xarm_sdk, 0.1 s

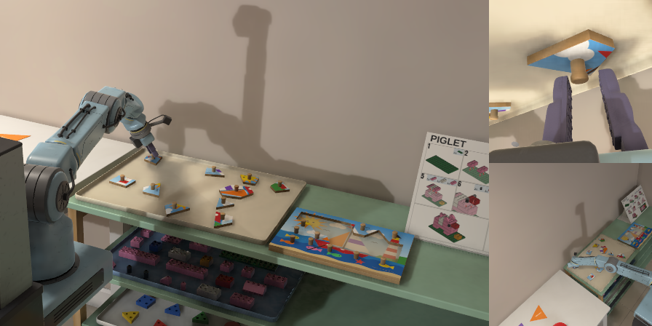R 829 144 38, 41 -28 -87, 57 82 0, 23. Base. Camera -911 -811 859, 86 31 -39, 37 -93 7
arm.set_servo_cartesian([829.0, 144.1, 38.0, 179.9, 29.5, 145.3])
arm.set_gripper_position(273)
base.move(0.0, 0.0, 0.0)

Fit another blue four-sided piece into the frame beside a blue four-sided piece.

arm.set_servo_cartesian([829.0, 144.1, 32.0, 179.8, 29.5, 145.3])
base.move(0.0, -0.2, 0.0)
